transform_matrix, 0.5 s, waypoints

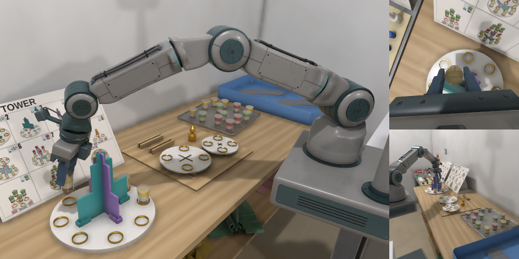R 638 470 138, 27 9 -96, 36 -93 1, 37. Camera 30 962 630, 41 -81 -43, -88 -47 6
matrix: 0.895 0.356 0.268 0.638 0.345 -0.934 0.088 0.470 0.281 0.014 -0.960 0.138; gripper: 0.037

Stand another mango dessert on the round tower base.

matrix: 0.848 0.461 0.263 0.636 0.446 -0.887 0.119 0.507 0.288 0.017 -0.958 0.078; gripper: 0.031
